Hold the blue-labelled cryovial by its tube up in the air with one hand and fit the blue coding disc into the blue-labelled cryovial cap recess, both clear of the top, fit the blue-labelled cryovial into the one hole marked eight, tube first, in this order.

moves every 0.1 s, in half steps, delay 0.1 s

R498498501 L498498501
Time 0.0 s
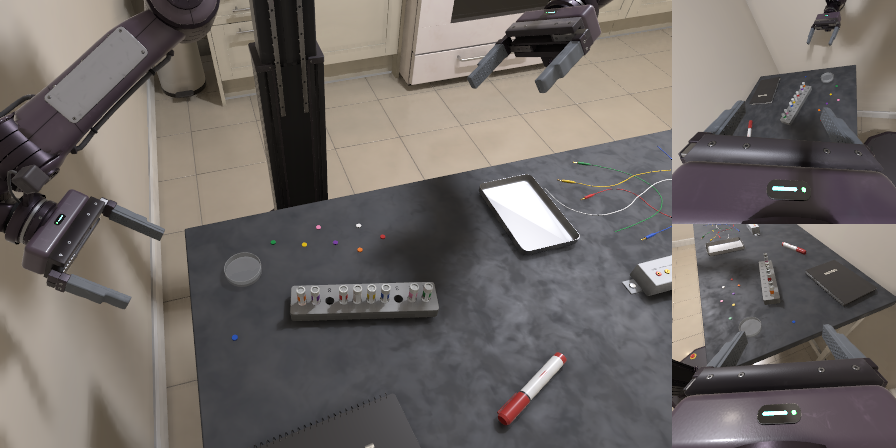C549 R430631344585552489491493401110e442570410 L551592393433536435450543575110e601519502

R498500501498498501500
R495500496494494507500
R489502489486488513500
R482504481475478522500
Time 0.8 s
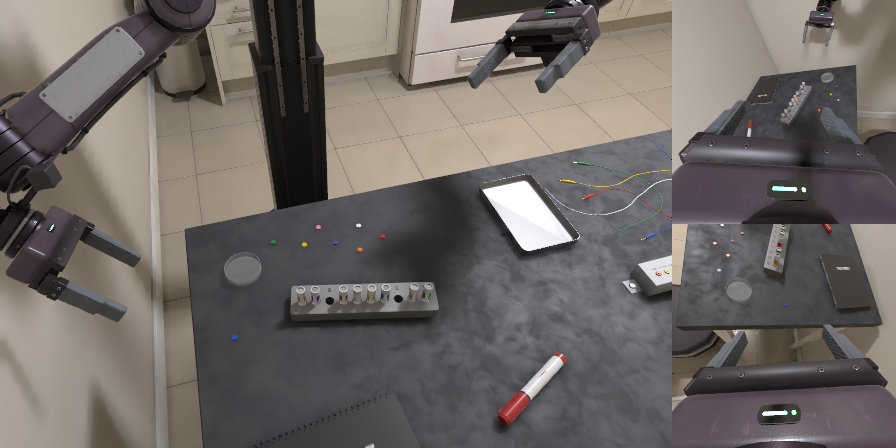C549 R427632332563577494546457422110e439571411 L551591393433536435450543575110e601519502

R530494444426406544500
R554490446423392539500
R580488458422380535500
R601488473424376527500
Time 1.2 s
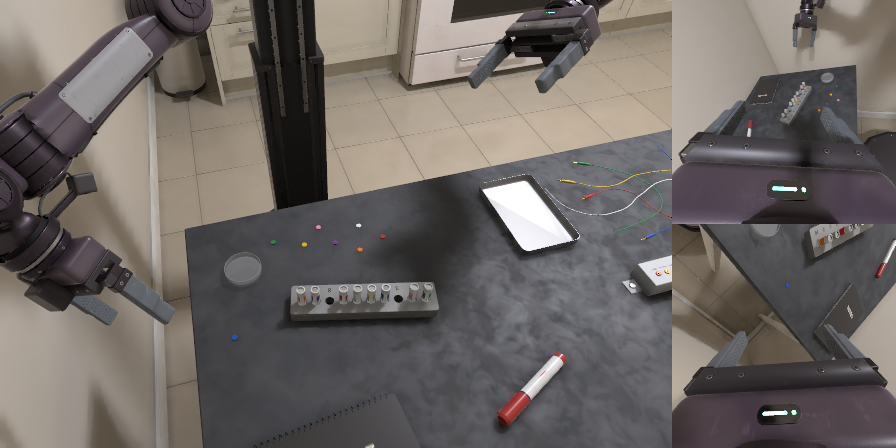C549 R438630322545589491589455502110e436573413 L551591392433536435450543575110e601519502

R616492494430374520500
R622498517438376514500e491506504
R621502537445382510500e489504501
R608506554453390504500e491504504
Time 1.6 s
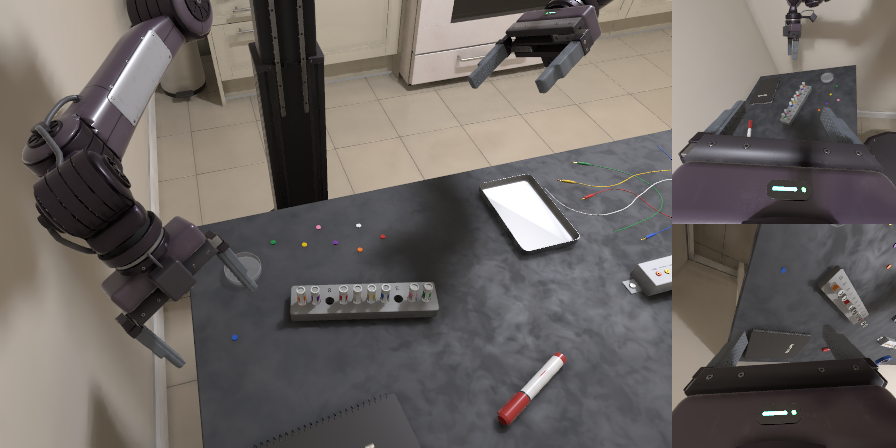C549 R465630324543590489546489588110e435575415 L552592393433536435450543575110e601519502

R595508563463402500500e495502503
R575510566472416496500e496502501
R555510563478432496500e496500499
R537508547486452496500
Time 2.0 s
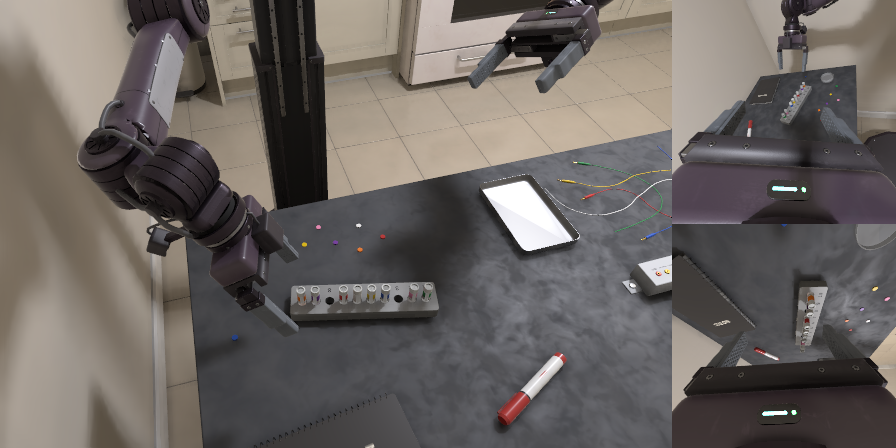C549 R483633338547588498481513597110e435576417 L552592393433536435450543575110e601519502

R521502531493472496500
R506500514
hold
R498498501500500500500
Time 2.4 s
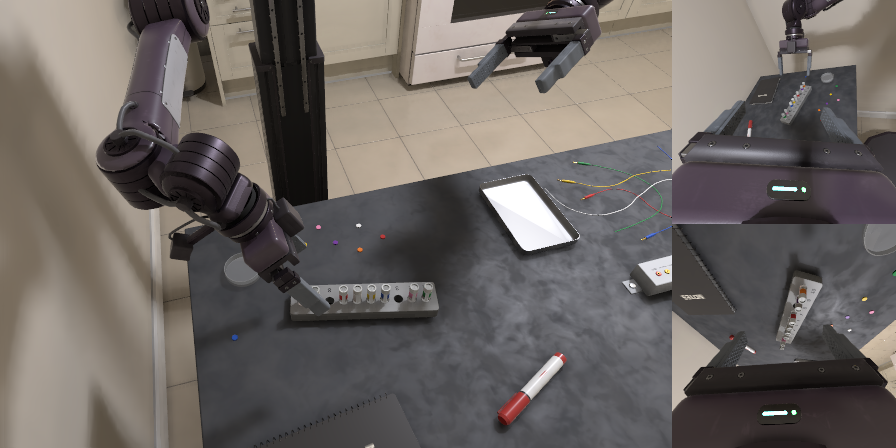C549 R486633342549587501469517594110e435576417 L551591393433536435450543575110e601519502

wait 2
R500496500
R506494500499496498500
R516488496493492496500
R527482493487486494500
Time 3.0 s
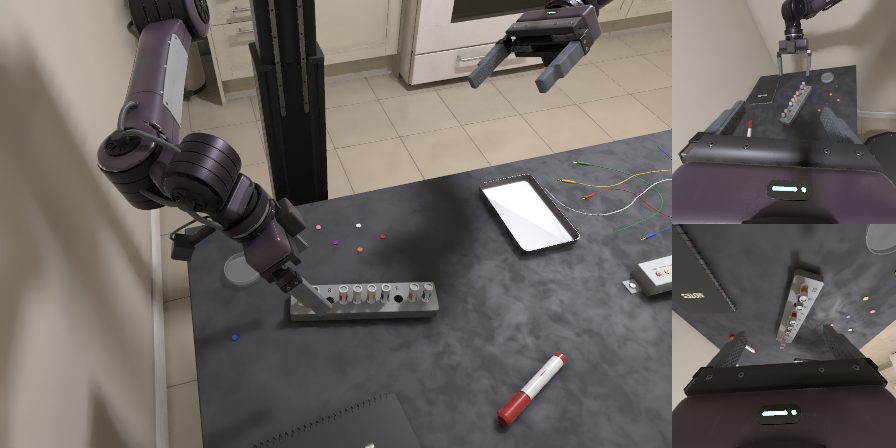C549 R488633341550587501467518593110e435576417 L551591393433536435450543575110e601519502

R539476492485482494500
R550472493481478493500e499490481
R560468493475472491500e497488481
R566464495472468490500e501486480
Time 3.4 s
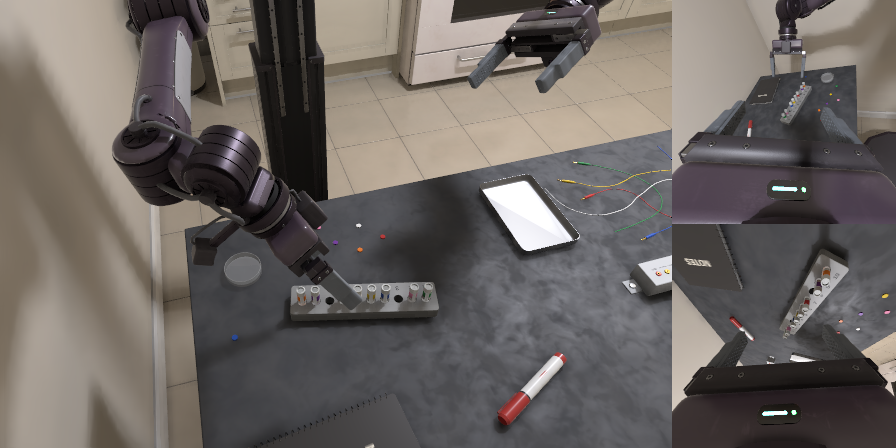C549 R500626339554584497452534581110e435574414 L552592393433536435450543575110e601519502

R575460498470464490500e504484478
R580462503466460489500e504482476
R583460508464458488500e502482476
R583462516460456487500e502482476
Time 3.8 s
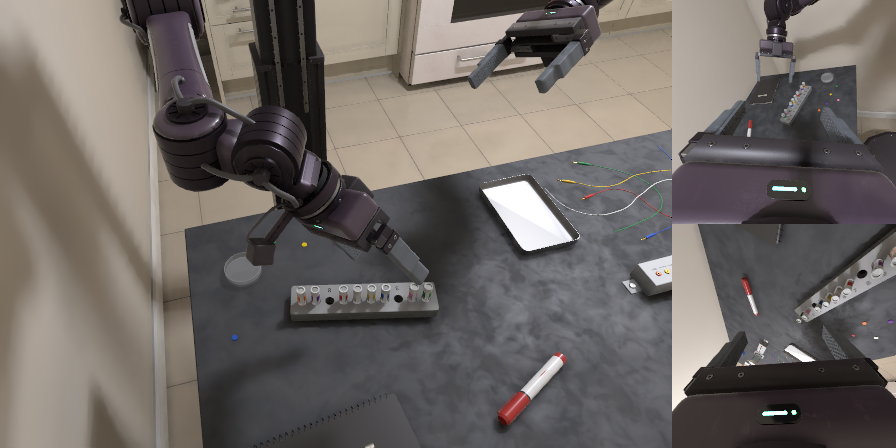C549 R519618339562578494435556551110e436571409 L552592393433536435450543575110e601519502

R580468520458454488500e502478476
R571472519455452490500e502476471
R561478519455454492500e498476470
R550484516453456491500e493476471
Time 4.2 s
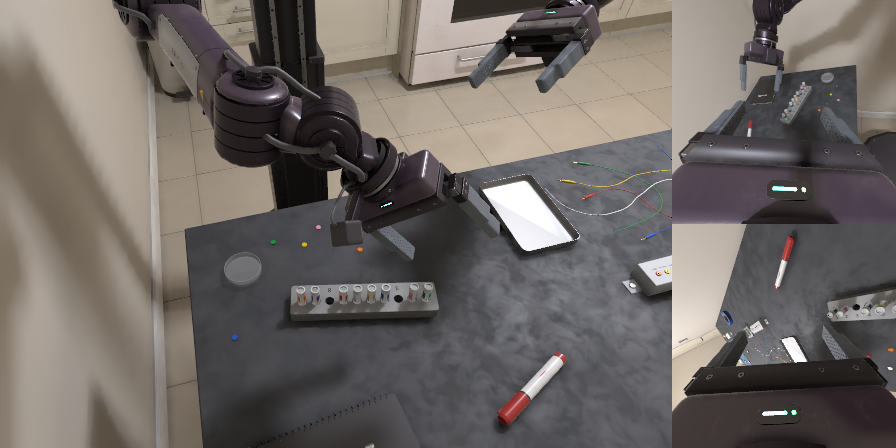C549 R536613343570571493429570504110e435567404 L551592393433536435450543575110e601519502

R537492510452458493500e489474472
R523500506451460497500e485474471
R510506501451462499500e483472471
R500514500452462499500e481472472
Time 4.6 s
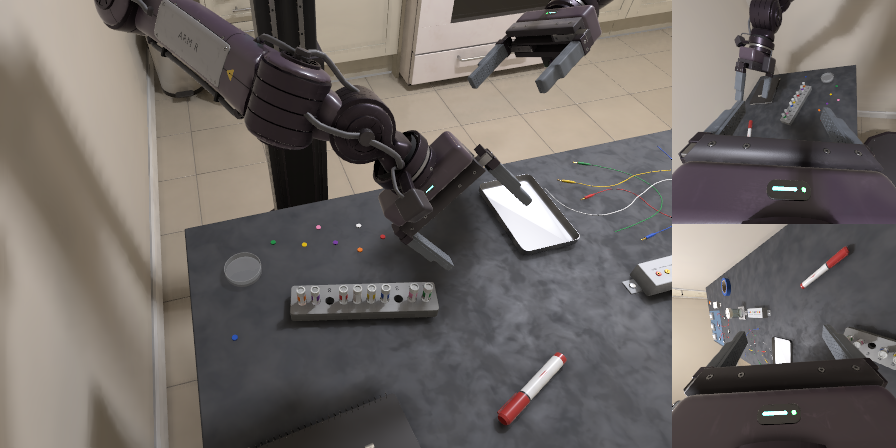C549 R542612344574567490436566462110e431561398 L551592393433536435450543575110e601519502

R490520499454462500500e478472473
R481524501456464501500e477474477
R474526503458464501500e479474480
R467530506462464502500e481474480
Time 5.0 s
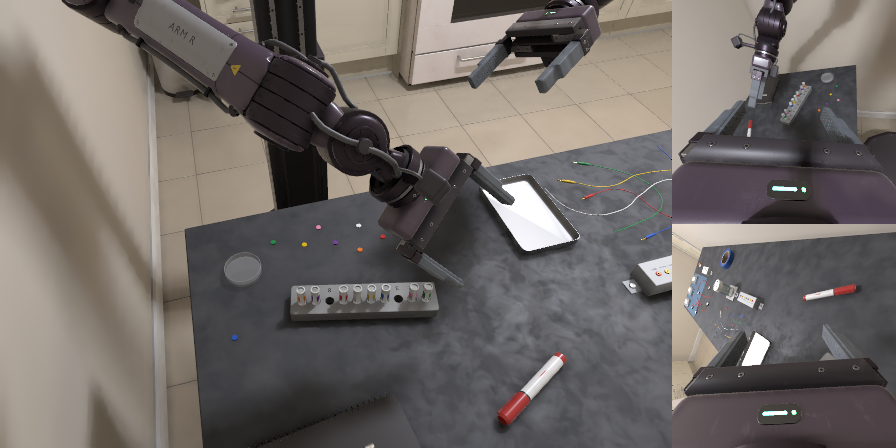C549 R540618344576564489452545425110e425556393 L552591393433536435450543575110e601519502

R461532508465464501500e480476482
R456532509468466502500e481478485
R452532508472468503500e483478487
R450530509477470502500e487480488
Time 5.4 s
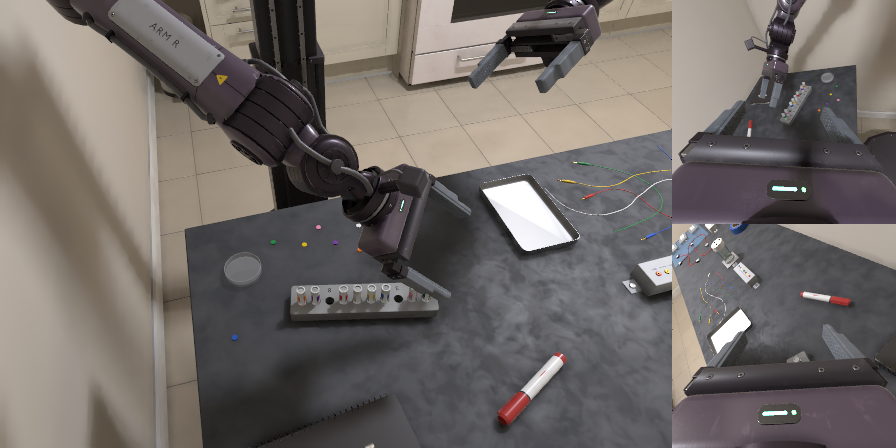C549 R530626345578563495478519404110e419551389 L551592393433536435450543575110e601519502

R452528510479472502500e488482491
R454524510481476501500e488484491
R458520509485480500500e491488494
R462516508489482501500e495490495
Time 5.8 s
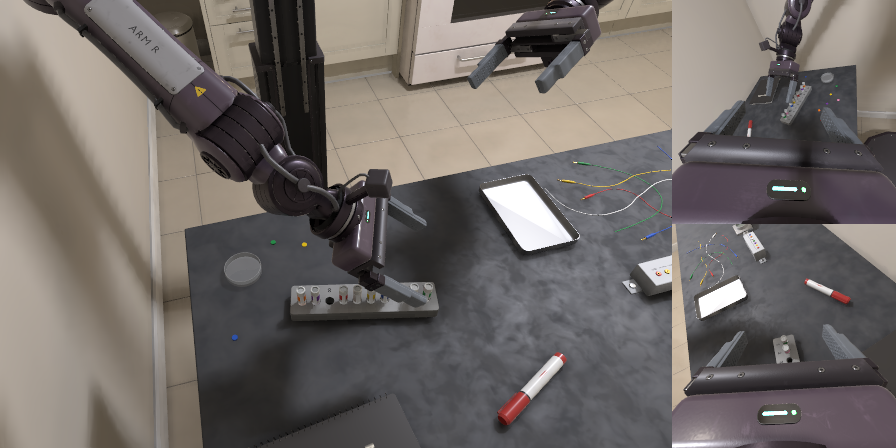C549 R521632347577563500496505400110e415547387 L551591393433536435450543575110e601519502

R467514506491486502500e497492495
R476510506494492500500
R486502505498496501500
R493502504499498502500
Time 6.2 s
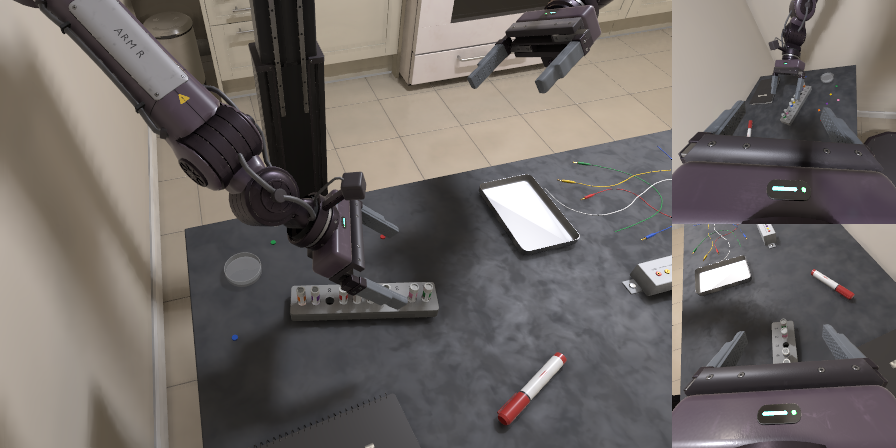C549 R516635348577564503503500400110e413546387 L551591393433536435450543575110e601519502

R498498501
hold
hold
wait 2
R495498503
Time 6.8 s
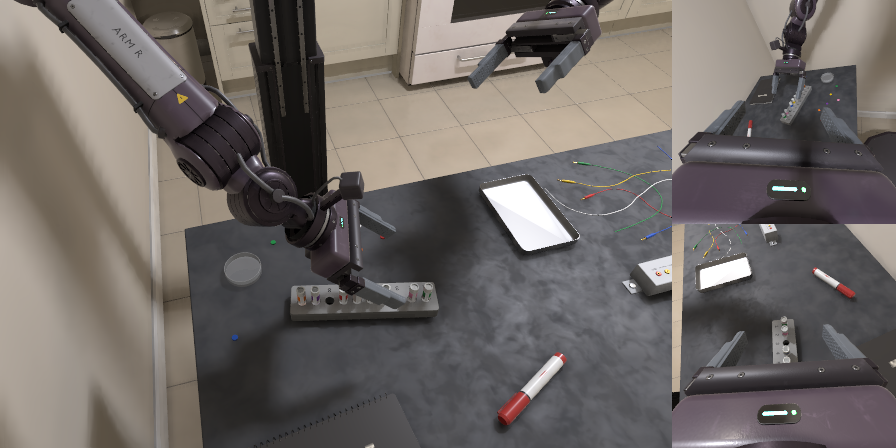C549 R515635348576565503504500400110e413545387 L551591393433536435450543575110e601519502

hold
R495498503
hold
hold
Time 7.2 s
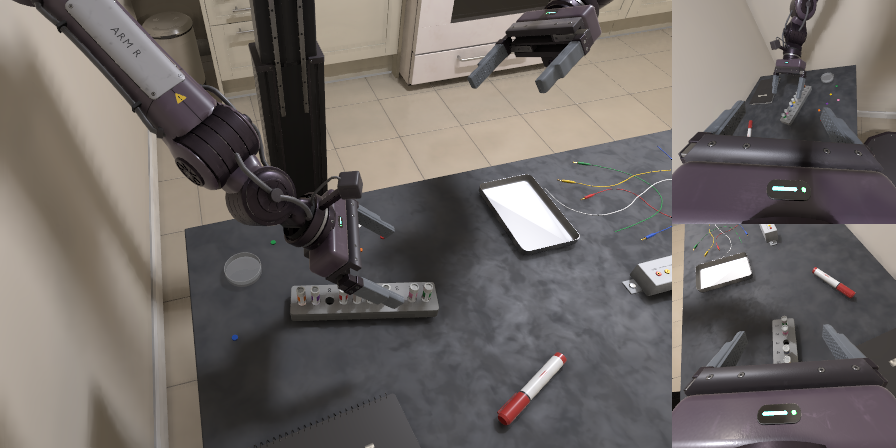C549 R515635348576565503504500400110e412545387 L551591393433536435450543575110e601519502

hold
R497512503501500498460 L487514494501492504460
R497530503501500498460 L473530484502482509460
R498544501500498500460 L465542478501476513460
R500548500 L459550474500472516460
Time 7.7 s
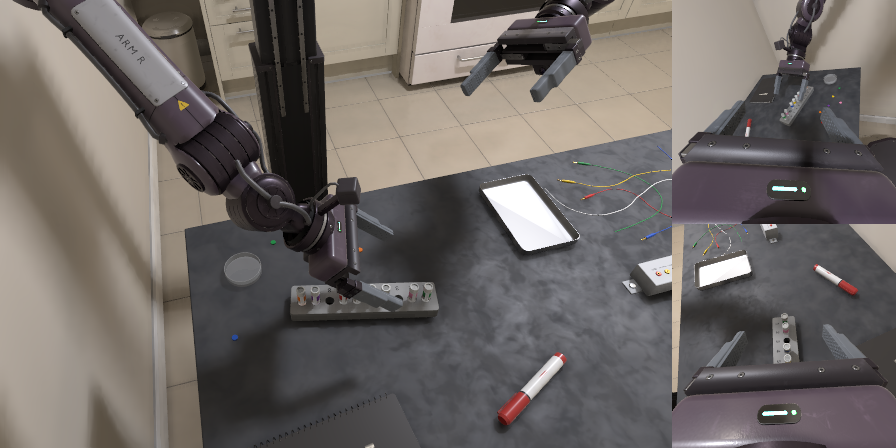C549 R515641348577564504505500400108e416549388 L547598389438533428439539570092e601527500

R498542501500500500460 L458554472502470517460
R497532503500502500460 L458554472502468517460
R498516501498502499460 L457556474502468517467
R497504503498500499461 L457556474502470517500
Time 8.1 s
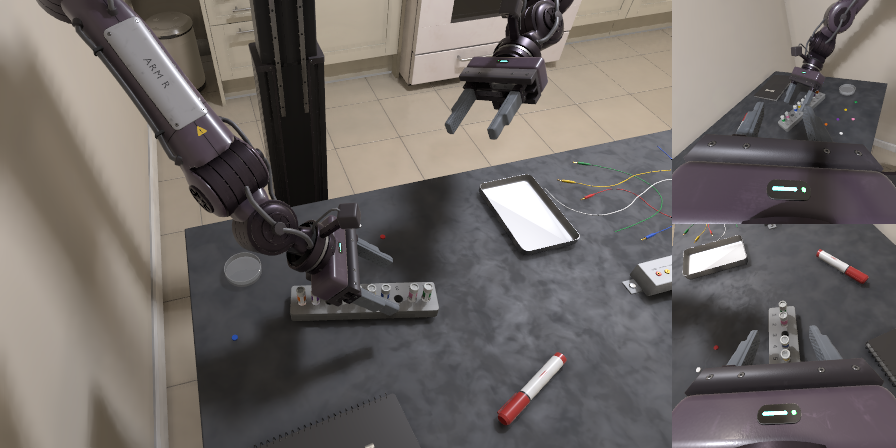C549 R515648348577564504504500400050e421553391 L538610383453526416420528553035e595546498

L458554472502470517500
L458556472502468517500
L459558474502468517500
L459556474502470515500
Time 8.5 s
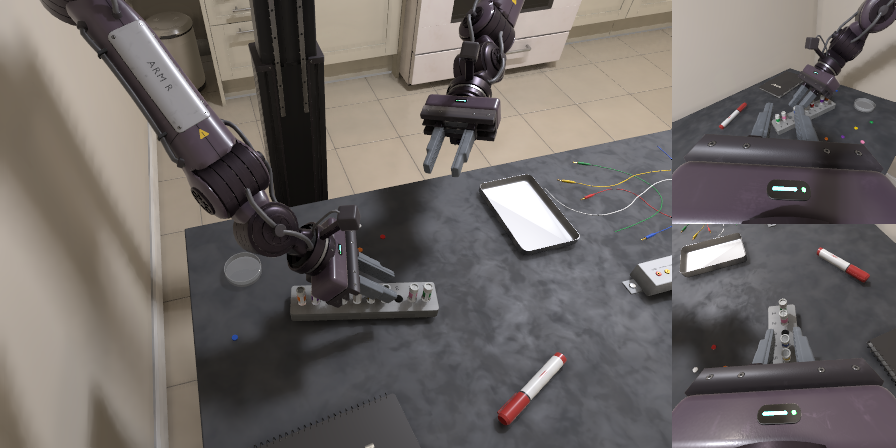C549 R515648348577564503505500400026e421553391 L529623376471522407407515533031e581565495

L459556474502470515500
L461554475502470517500
L466548478502472515500
L471538484501478513500
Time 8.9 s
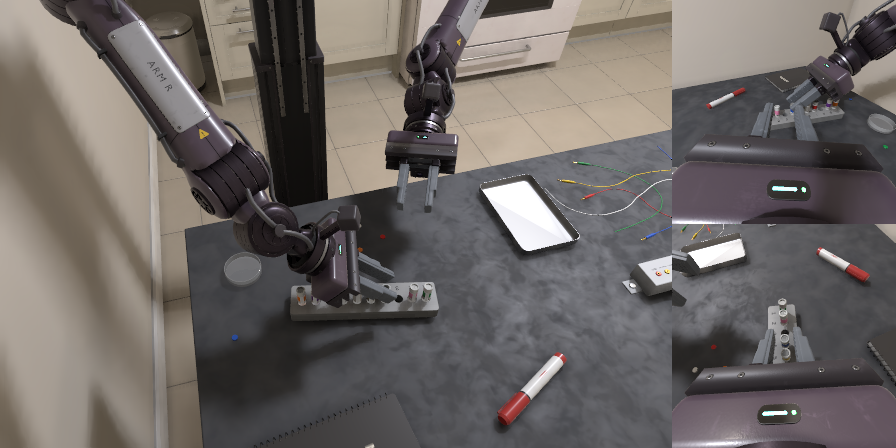C549 R515648348577564503505500400026e421553391 L521635370489520403401503512031e562579491

L484522491500488506500
hold
hold
hold
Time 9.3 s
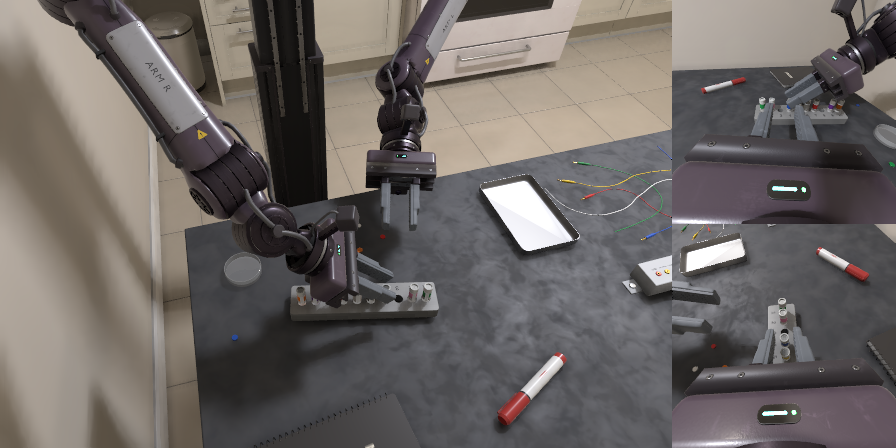C549 R515648348577564503505500400026e421553391 L519638369494520402400500506031e557582490

hold
hold
L497496503
hold
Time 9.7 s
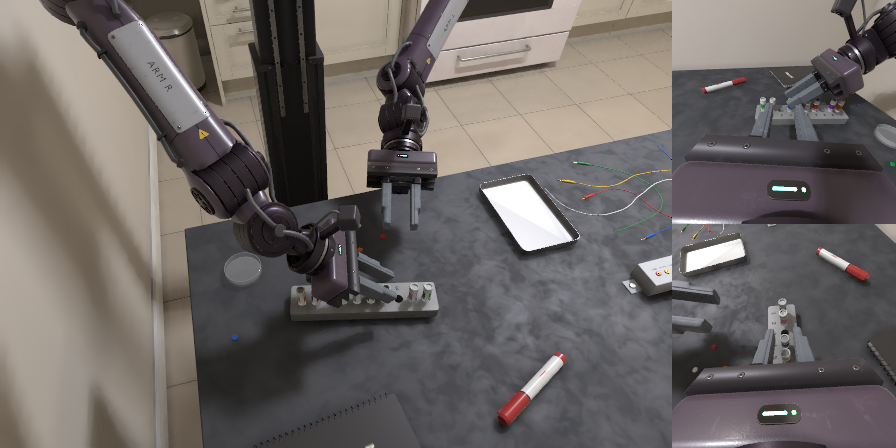C549 R515648348577564503505500400026e421553391 L519638369494520402400500507031e557582490

hold
hold
R501498502500500500482
hold
hold
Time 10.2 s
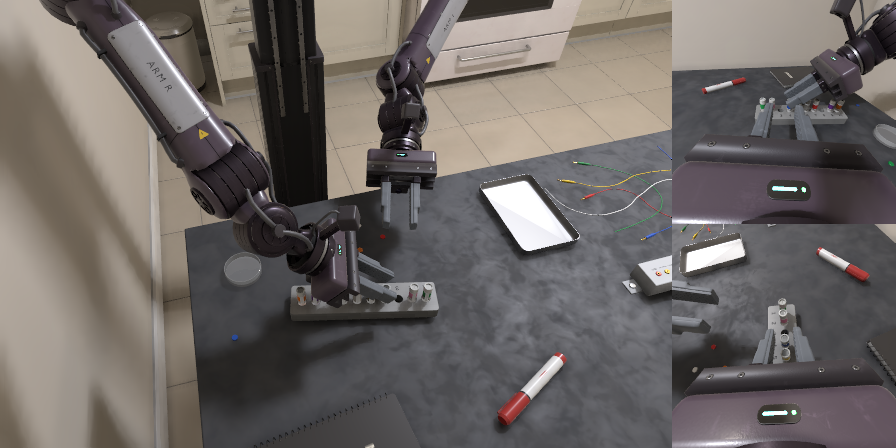C549 R515648348577564503505500400026e422553391 L519638369494521402400500507031e557582490

hold
hold
hold
hold
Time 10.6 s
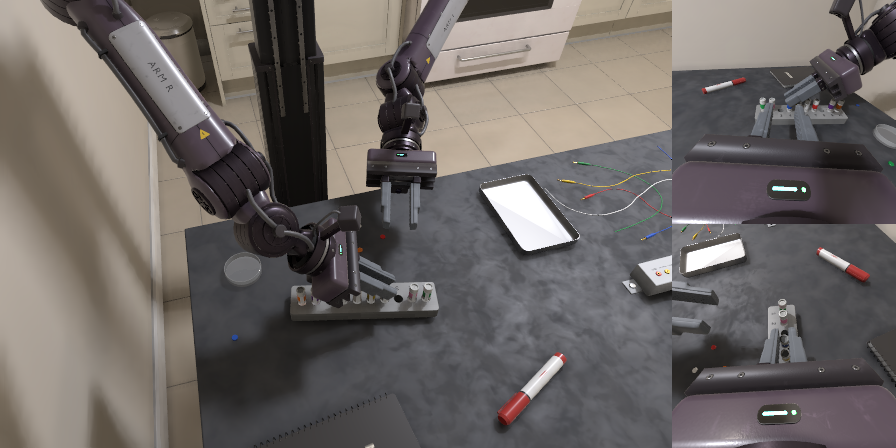C549 R515648348577564504505500400012e422553391 L519638369494521402400500507031e557582490

R497498503500500500495
R497486503
R498468501
R499446502500498500500
R499426504500494500500
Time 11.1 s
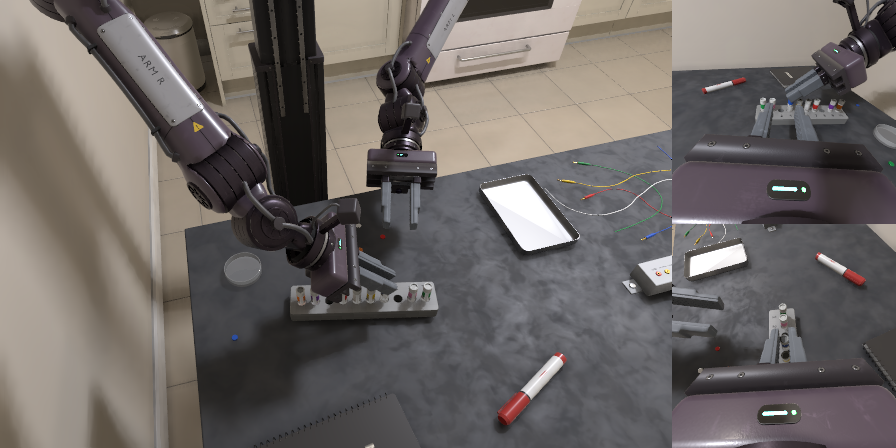C549 R515640348577564504506500400012e417549388 L519638369494520402400500507031e557582490

R501412513500490500500
R504408524500484500500
R512424547500480500500
R519452574502480499500
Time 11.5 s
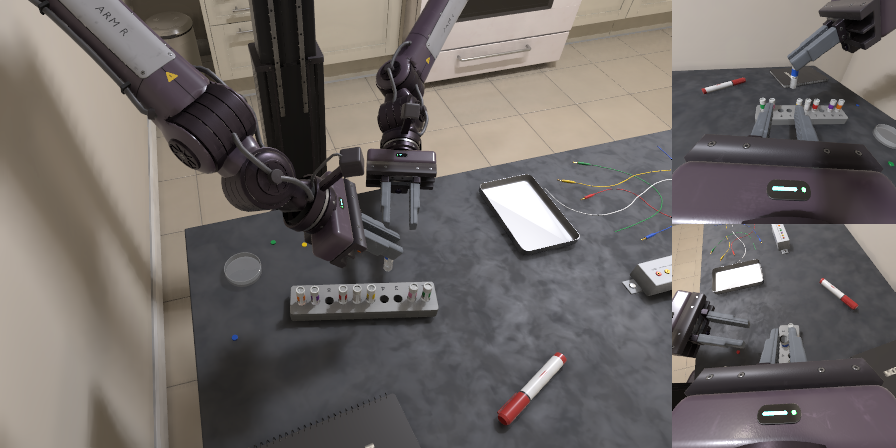C549 R516624353576564512516499401012e410538384 L519638369494520402400500507031e557582490

R522488585502480499500
R518520579500482500500
R512540561500488500500
R507544535
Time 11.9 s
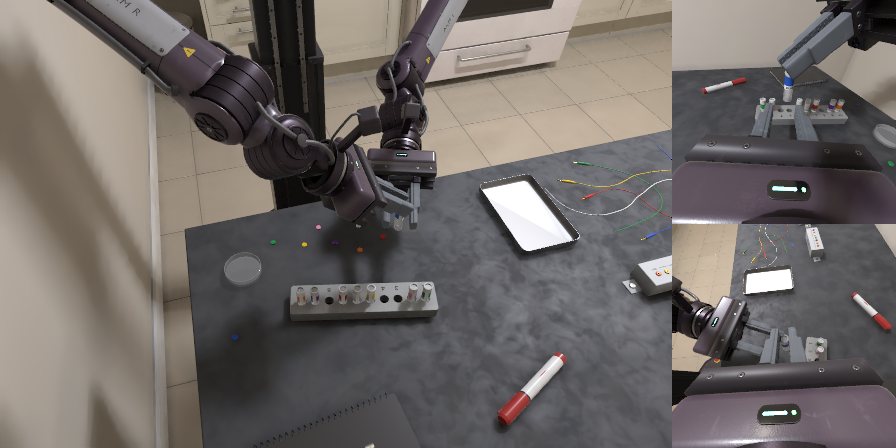C549 R520626370574564522528500404012e411540384 L519638369494520402400500507031e557582490

R500532516500498500500
R498514508
hold
hold
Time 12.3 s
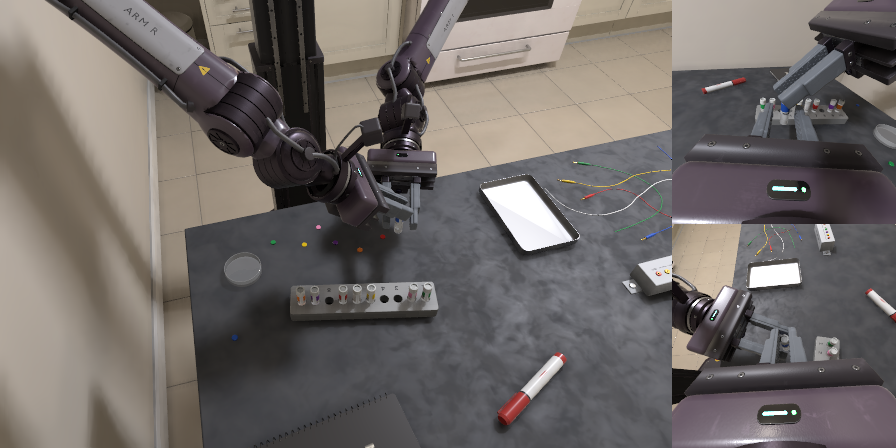C549 R521631372573564522529500404012e413542385 L519638369494521402400500507031e557582490

L499498502500500500476
hold
hold
hold
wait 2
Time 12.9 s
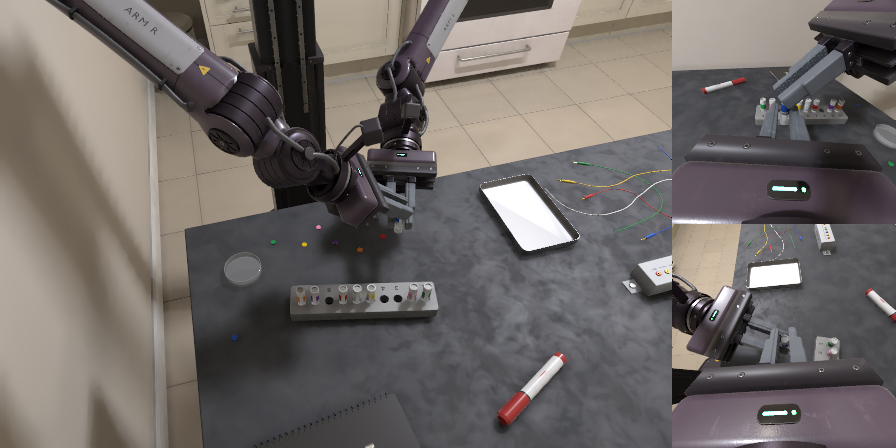C549 R521631372574564522529500404012e413542385 L519638369494521402400500507011e557582490

hold
hold
hold
hold
R498498501500500500511
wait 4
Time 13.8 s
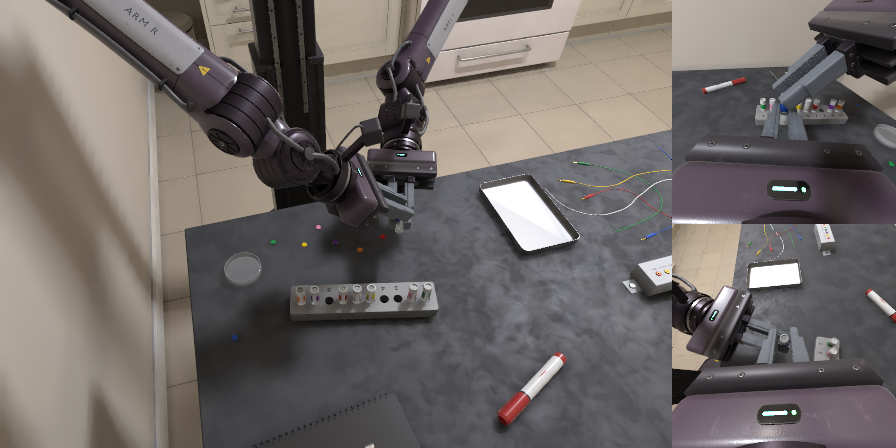C549 R521631371574564522529500404023e412542385 L519638369494521402400500506011e557582490

hold
R498486501499500502500
R496466501499500504500
R476466487495500511500
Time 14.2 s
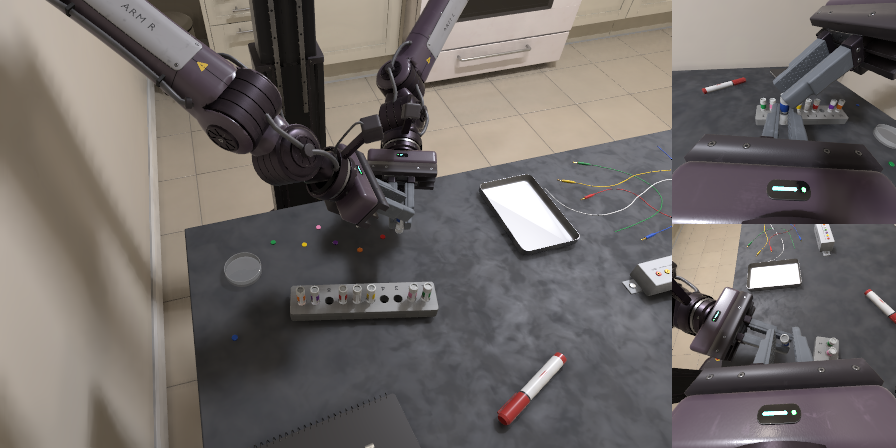C549 R520627371573565522529500404023e411540384 L519638369494521402400500507011e557582490

R441488467492500523500
R416508452492500529500
R407518446492500531500
R404524443491500533500
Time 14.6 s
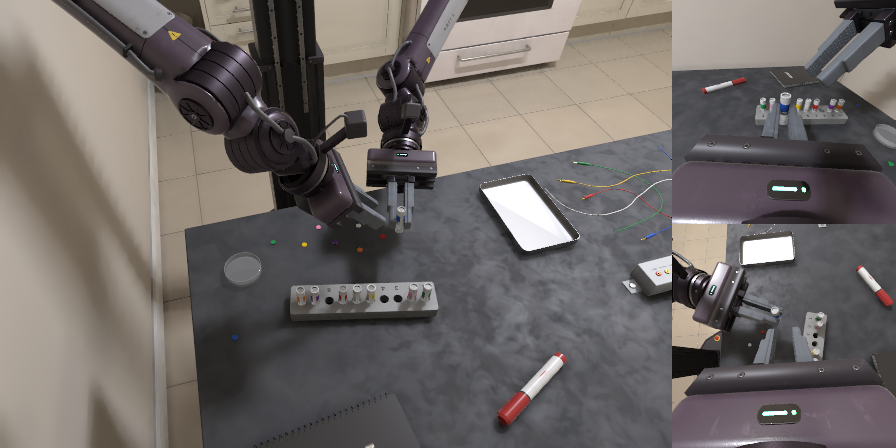C549 R501629360556581517528500404023e407531382 L519638369494521402400500507012e557582490

R404524443489500532500
R403524445489500532500
R403524445491500535500
R406524443491500535500
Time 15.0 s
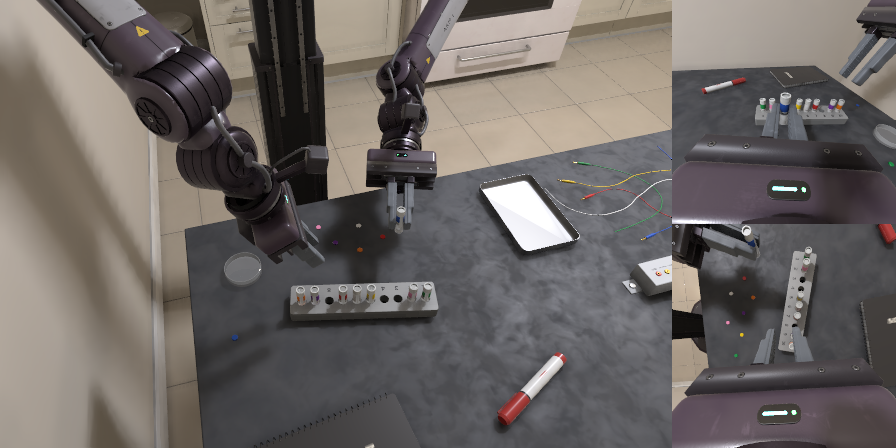C549 R482634348536593511528500404023e408526381 L519638369494521402400500507012e557582490

R406524443489500532500
R410538449489500532500
R423556456491500533500
R442564470492500529500
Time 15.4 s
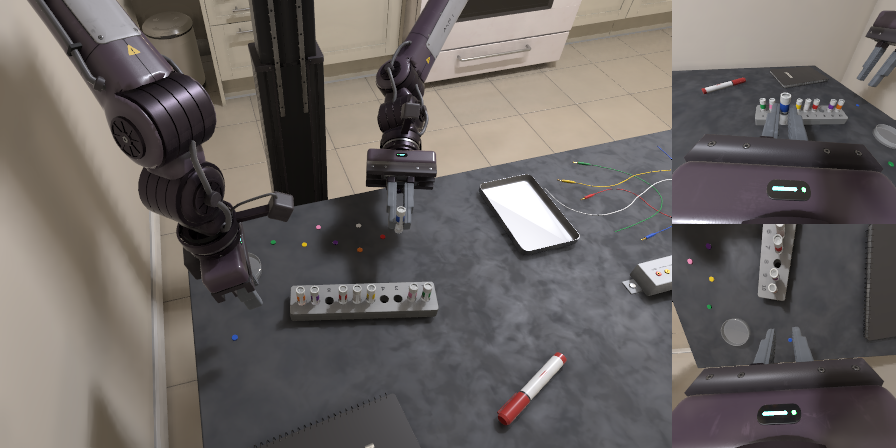C549 R461645335510599504528501404023e416527380 L519638369494521402400500507012e557582490

R465560482492498523500
R483542493494498515500e544546514
hold
R497502503
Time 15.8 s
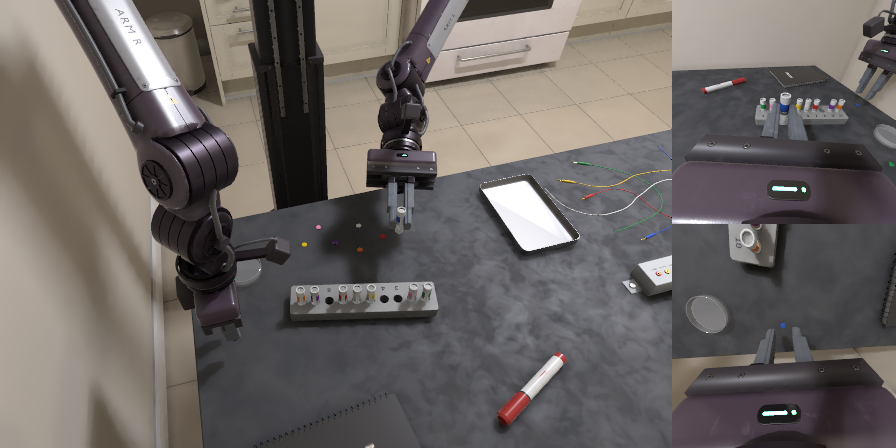C549 R457652333501600501529500404023e424535382 L519638369494521402400500507012e557582490

hold
hold
hold
hold
R501500504
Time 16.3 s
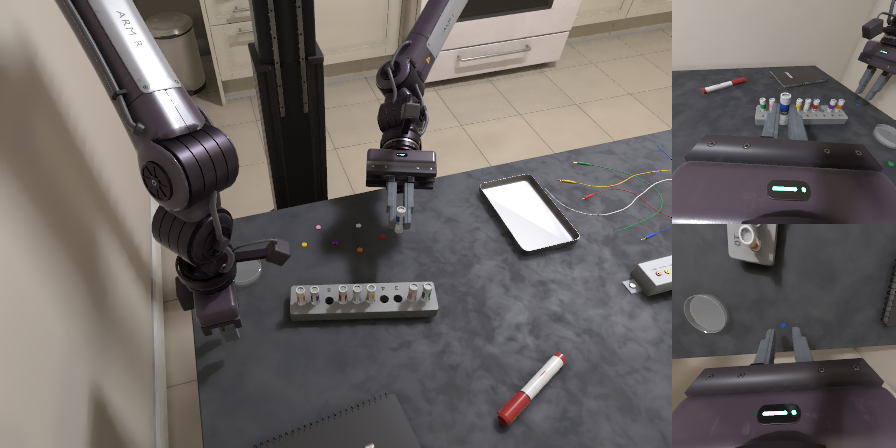C549 R457652333501600500529500404023e424535382 L519638369494521402400500507012e557582490

R500500506
hold
hold
hold
R499514502
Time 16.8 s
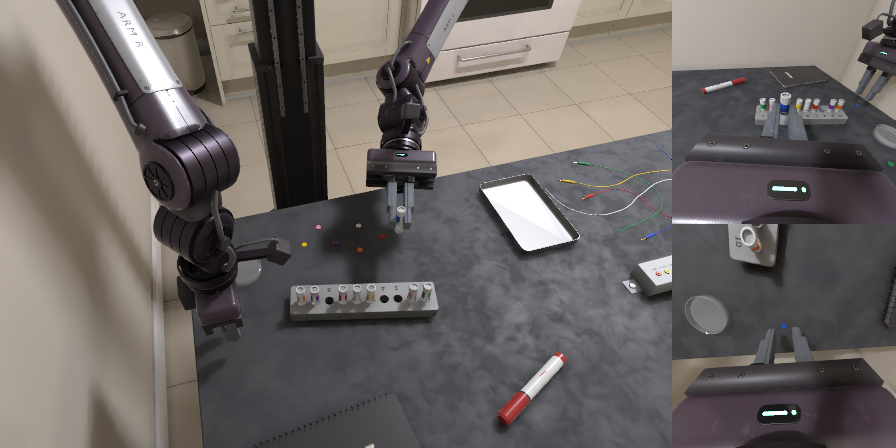C549 R457653333501600500529500404023e424535382 L519638369494521402400500507012e557582490

R499530502
R499534504
R499528502
R499518504
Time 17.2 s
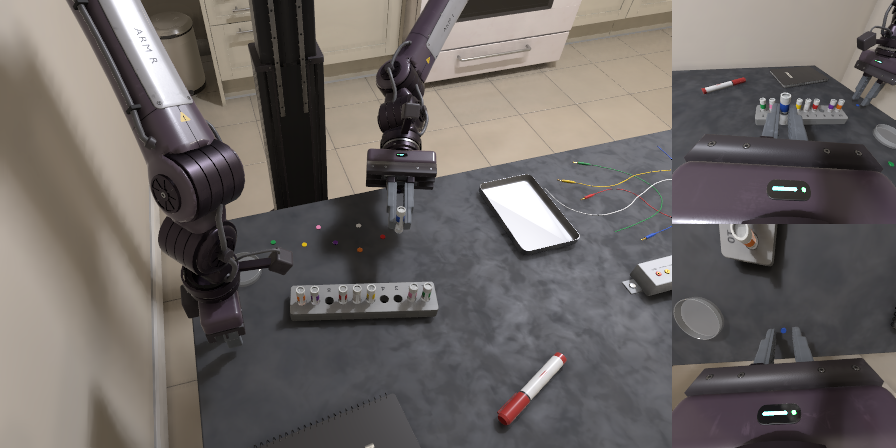C549 R457659333501600501529500404023e429541385 L519638369494521402400500507012e557582490

R499508504
hold
R498500506
hold
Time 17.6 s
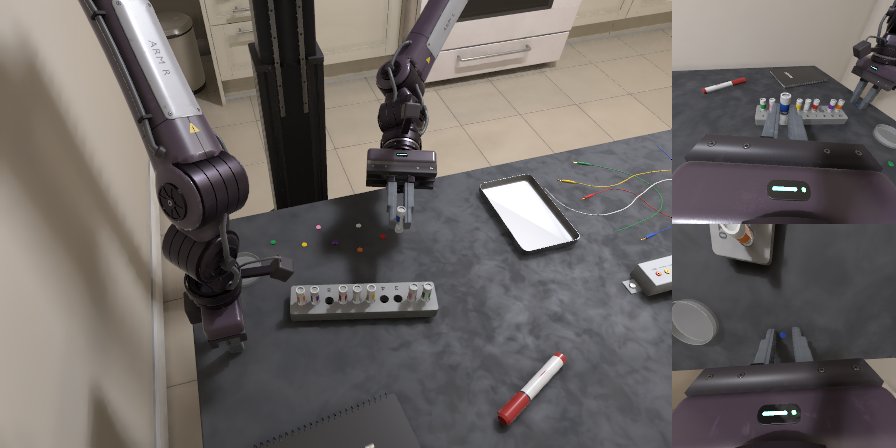C549 R457661333501600500529500404023e430543386 L519638369494521402400500507012e557582490

hold
R499498504
hold
hold
R499496504500500500483
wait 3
